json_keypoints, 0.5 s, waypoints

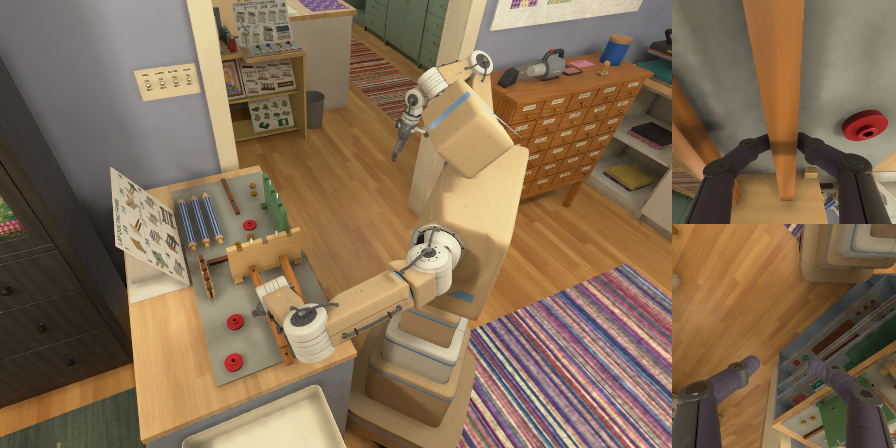R 312 -353 297, 17 0 -99, 0 100 0, 50, tips 0 -34 146, 0 33 147. L 476 311 51, 36 -30 -88, 64 77 0, 17, tips 0 17 145, 0 -16 146. Base. Camera 6 889 1116, 29 -67 -69, -90 -43 3
{"right": {"points": [291.4, -352.2, 415.1, 311.7, -387.4, 296.9, 311.4, -317.6, 296.7], "thumb": [0.0, -33.6, 145.8], "index": [0.0, 32.8, 146.6]}, "left": {"points": [432.0, 347.1, 156.7, 487.5, 325.0, 51.0, 463.8, 296.6, 51.0], "thumb": [0.0, 17.2, 145.3], "index": [0.0, -16.4, 146.0]}, "base": [0.0, 0.0, 0.000]}

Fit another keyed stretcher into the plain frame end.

{"right": {"points": [291.4, -352.2, 415.2, 311.7, -387.6, 297.0, 311.4, -317.2, 296.8], "thumb": [0.0, -34.2, 146.0], "index": [0.0, 33.2, 146.7]}, "left": {"points": [434.0, 344.2, 156.7, 484.7, 316.5, 51.0, 470.6, 299.5, 51.0], "thumb": [0.0, -11.2, 130.2], "index": [0.0, 25.1, 119.6]}, "base": [-0.1, 0.1, 0.000]}
